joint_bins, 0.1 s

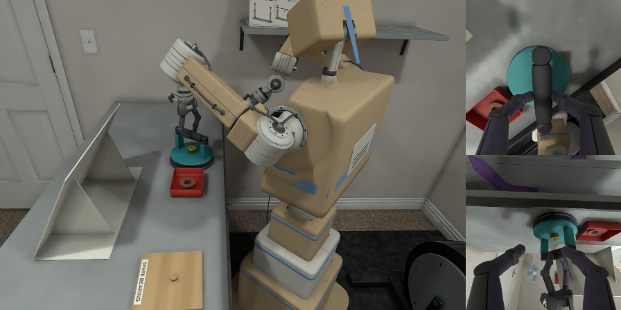R joints 122 14 -109 133 -51 -29 74, 383 -15 147, 53 47 -71, -67 75 0, 60, tips 0 -38 146, 0 38 147. L joints 120 6 -120 75 -64 36 -103, 463 118 126, 0 -12 -99, 11 -99 12, 24, tips 0 20 144, 0 -21 145. Torso joints 455. Base. Camera -258 780 653, 52 -67 -54, -77 -63 4

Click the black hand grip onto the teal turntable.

128 128 128 128 128 128 128 122 128 128 128 128 128 128 127 128 128 128 129 127 128 18 128 128 128 128 128 128 128 128 128 128
